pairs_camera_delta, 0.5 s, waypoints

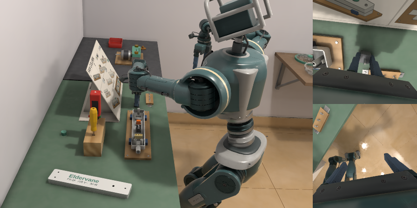R 235 -215 1775, -9 87 49, 53 -37 76, 110. L -102 -9 1724, -8 87 48, 8 -48 87, 28. Base. Camera 862, 8 -87 -49

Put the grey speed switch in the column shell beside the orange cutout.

L: position x=+2 y=-19 z=-17 grip=-10 | base forward=+0 left=+0 turn_left=+0.0
